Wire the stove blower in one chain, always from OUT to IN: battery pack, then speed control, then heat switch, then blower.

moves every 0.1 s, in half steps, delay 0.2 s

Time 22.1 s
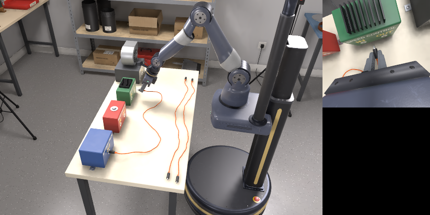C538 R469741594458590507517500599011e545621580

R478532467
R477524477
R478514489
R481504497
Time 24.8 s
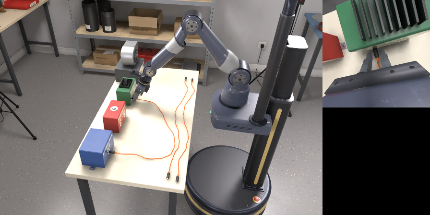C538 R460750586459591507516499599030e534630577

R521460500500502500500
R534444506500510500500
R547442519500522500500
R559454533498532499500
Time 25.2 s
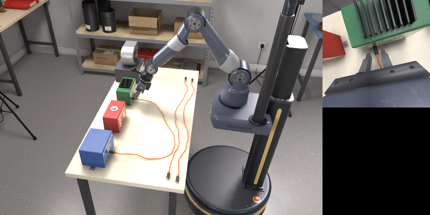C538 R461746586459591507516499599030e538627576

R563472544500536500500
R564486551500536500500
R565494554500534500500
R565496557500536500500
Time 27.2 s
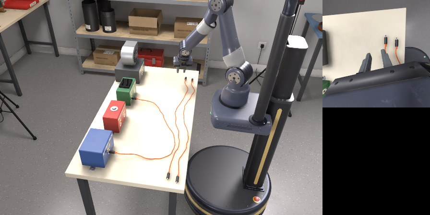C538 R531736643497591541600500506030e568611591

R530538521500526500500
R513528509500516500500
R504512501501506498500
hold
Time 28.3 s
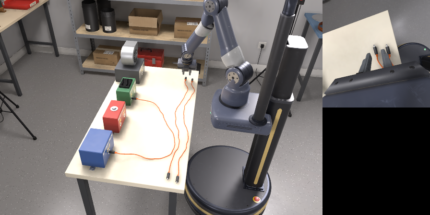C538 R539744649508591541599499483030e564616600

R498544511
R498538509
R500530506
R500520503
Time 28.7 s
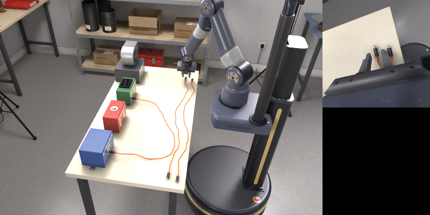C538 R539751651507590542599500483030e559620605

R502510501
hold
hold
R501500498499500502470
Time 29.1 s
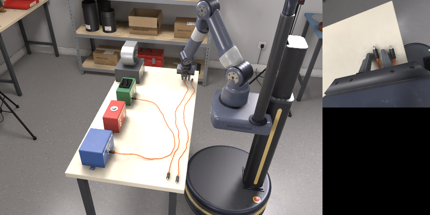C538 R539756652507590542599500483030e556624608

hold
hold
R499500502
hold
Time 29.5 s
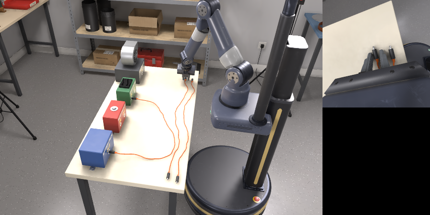C538 R539756652507591541599500483017e556624608

hold
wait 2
R500476500500498500500
R497452497500494500500
R491444495500482500500
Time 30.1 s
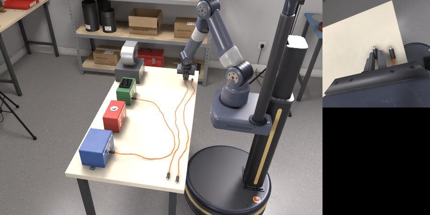C538 R539756652507591542599500483011e556624608

R482444490501472498500
R470450482503466500500
R459460474500464500500
R450472469500464500500
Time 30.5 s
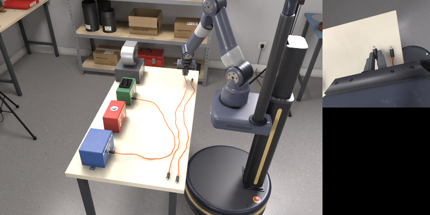C538 R537745651502591542600500496011e563616601

R447484470500466500500
R445494465500464500500
R445498465499464502500
R444500464499464502500
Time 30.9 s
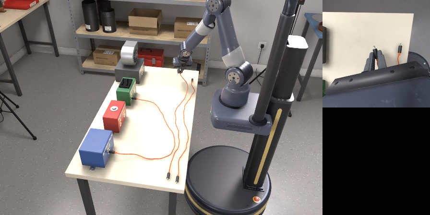C538 R526739645491590542597500523011e566613594

R444502464500464500500
R445502465500464500500
R444500467500464500500
R444502467500464500500
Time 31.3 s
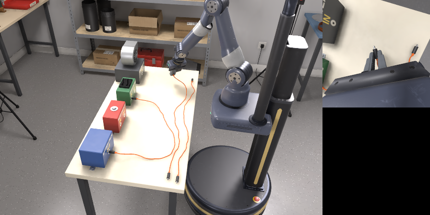C538 R514739637480591537587500548011e563613592

R444502467500464500500
R443502469499464502500
R445502468499464502500
R445502468502464501500
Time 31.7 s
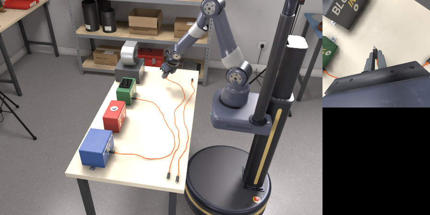C538 R501739629471591530571499571011e559615590

R443502469502464501500
R443504469500464500500
R444504470500464500500
R447504470500464500500
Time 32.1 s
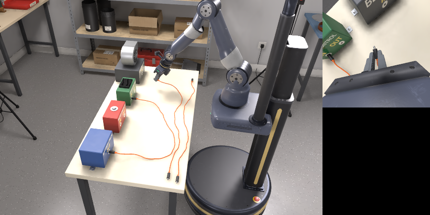C538 R489740622463590521549500587011e554617589

R451502471500468500500
R459502477500474500500
R469500484500480500500
R484500491500488500500
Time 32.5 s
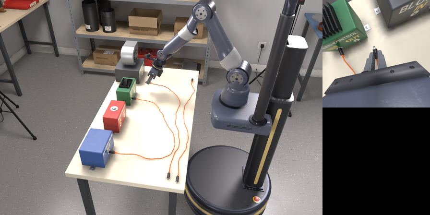C538 R477741615459591511525500597011e548621589

hold
hold
hold
hold
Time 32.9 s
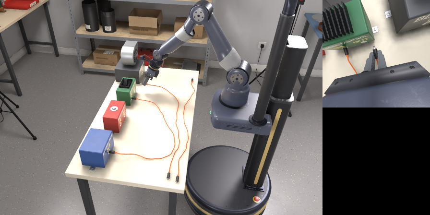C538 R472741613459591507516500599011e546622589

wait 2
R496512486
R487528473
R481534467
R475532468498500499500
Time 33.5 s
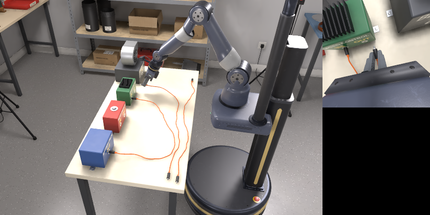C538 R472743611459591507516500599011e545623589

R476522479
R477512490
R483504498
R486500501
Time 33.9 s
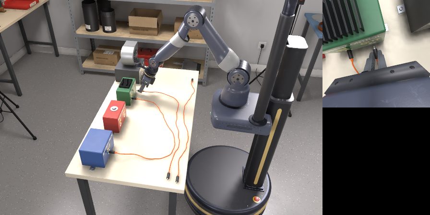C538 R466750605459591507516500599011e539628587

R487498502
R486498504
R483498504
R480498504
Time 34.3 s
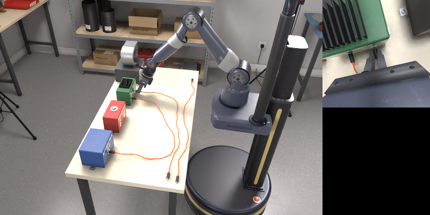C538 R463750605460591506516500599011e537630587

R478498504
R476496506
R483496504
hold
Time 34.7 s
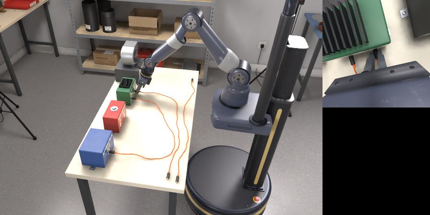C538 R462750605461592506516500599011e536631587

hold
R489496504
R496496502
R502496501
R506496500
hold
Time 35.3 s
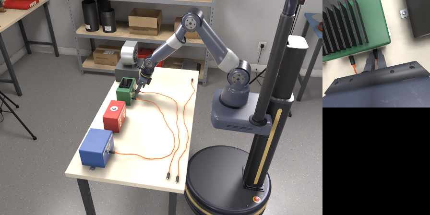C538 R462750605461592506516500599011e536631587

R506496500
hold
hold
R503498500
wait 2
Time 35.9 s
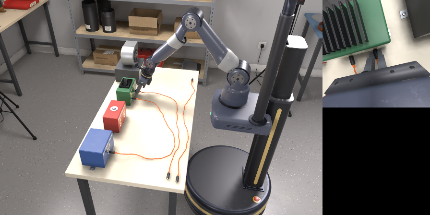C538 R462750605459591506516500599011e536630587

hold
R503498500
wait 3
R503498500500500500519
hold
hold
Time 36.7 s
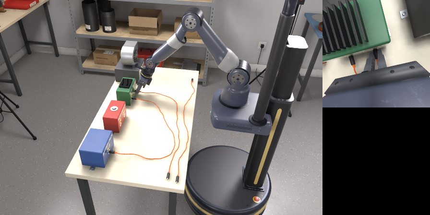C538 R462750605459591507516500599011e536630587

hold
R503492500
R515468495
R530444484500496500500
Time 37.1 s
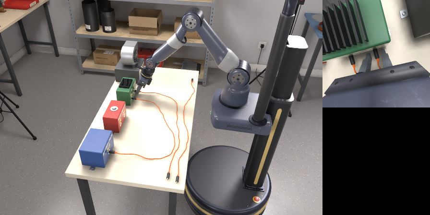C538 R462750605459591507516500599030e536630587

R538436459500486500500
R537444434500476500500
R534466410500470500500
R528488397500470500500
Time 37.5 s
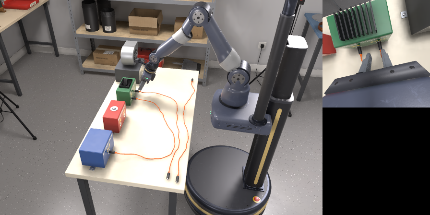C538 R468739599459591504509500600030e544623584

R527496393500470500500
R527496393500470500500
R525496392500470500500
R525498395498470499500
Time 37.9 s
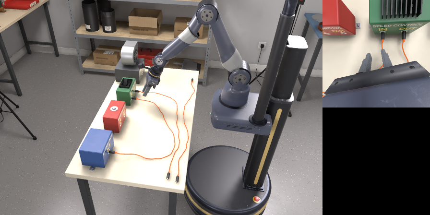C538 R475736576459591495486499599030e551617575

R527498390497468500500
R527498390499468502500
R527498390500470500500
R527496393498470499500
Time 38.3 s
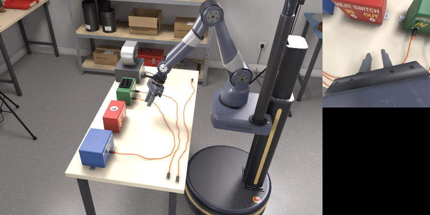C538 R481735552461591485463500593030e553615566

R528496392497470500500
R527496393499470502500
R527498396500470500500
R528498392498468499500
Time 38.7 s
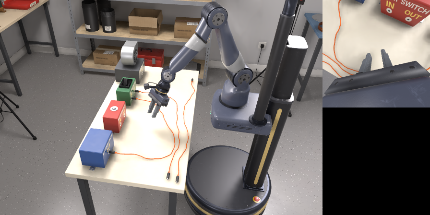C538 R487735529465591477443500582030e556614557

R528496392497470500500
R527496393499470502500
R528498392500468500500
R528498395498470499500
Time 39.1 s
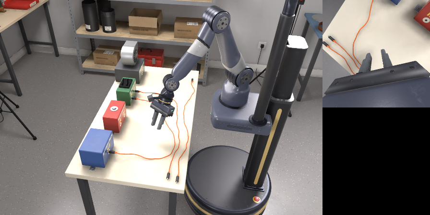C538 R493735505471591469426499567030e557615548

R530496393498470499500
R528496395497470500500
R528500395499470502500
R528504395500468500500
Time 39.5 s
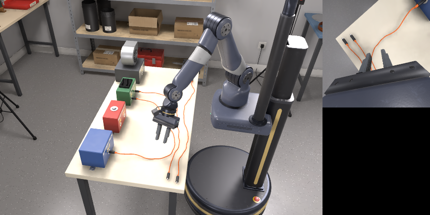C538 R499735484479591464414500550030e557618538

R527516402498470499500
R524528415497474500500
R517538441499478502500
R510540467500482500500
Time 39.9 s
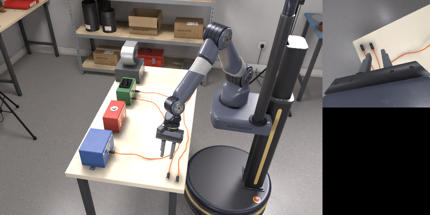C538 R505736461488591460404500529030e556624527

R505526488498490499500
hold
R500498503
hold
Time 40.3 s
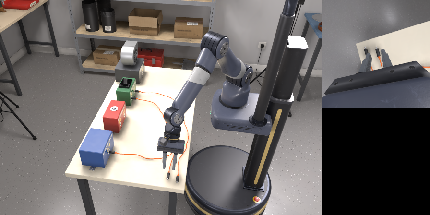C538 R508744452493591458401500516030e553631520

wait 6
R500498503
hold
hold
R502502501
R500520503
R500538503
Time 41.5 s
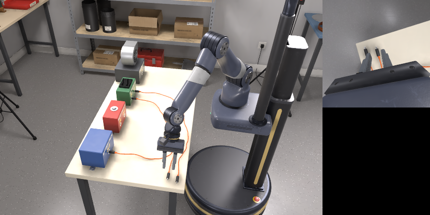C538 R508744452493591458401500516030e552631520

R500544500
R500540497500498503500
R500530497
R500522500500500500500
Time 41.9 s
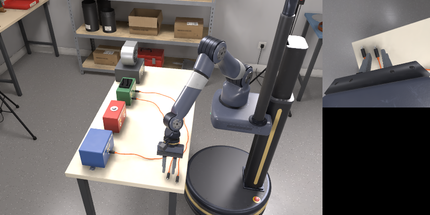C538 R508752452493591458401500516030e550635518

hold
R502502501
R502500501500500500470
hold
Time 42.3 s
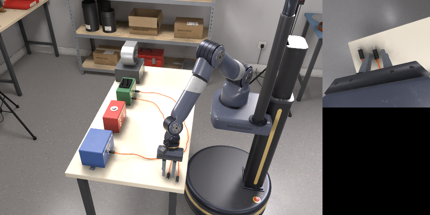C538 R507756451493591458401500516030e548638516

hold
hold
hold
hold
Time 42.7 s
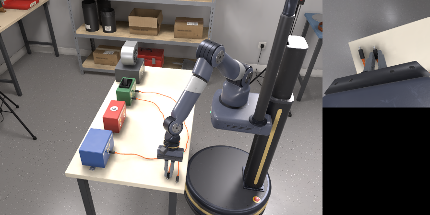C538 R508756451493591458401500516011e548638516

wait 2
R500476503500502500500
R499454504500506500500
R492442509499516502500
R486442517499526502500
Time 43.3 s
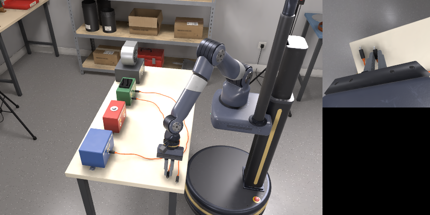C538 R507753452493591458401500517011e549637516

R478448528500534500500
R470458537500536500500
R463472545500536500500
R460484552500536500500
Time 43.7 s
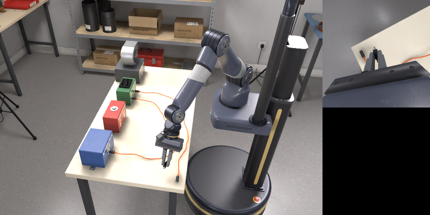C538 R504743455485591460406500534011e553629522

R458492554500536500500
R458496554500536500500
R460498552500536500500
R458500554500536500500
